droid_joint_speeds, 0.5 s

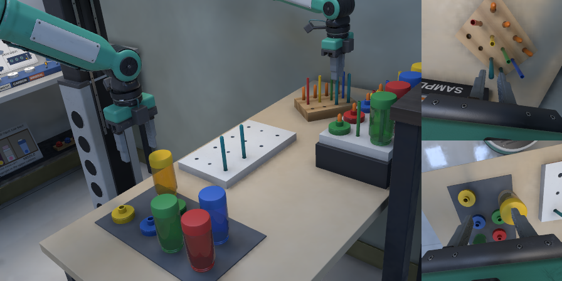R joints 70 51 -120 111 -125 55 -100, 414 -269 154, 1 0 -100, 8 100 0, 70. L joints 28 38 -36 73 46 -82 11, 596 399 133, 0 0 -100, 8 100 0, 22. Torso joints 925. Base. Camera 1153 -837 626, -60 66 -46, 78 62 -11

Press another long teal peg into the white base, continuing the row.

[0.00, 0.00, 0.00, 0.00, 0.00, 0.00, 0.00, 0.36, -0.01, -0.10, -0.03, -0.23, -0.05, 0.17, -0.08, 0.80, 0.000, 0.000, 0.000, 0.000]
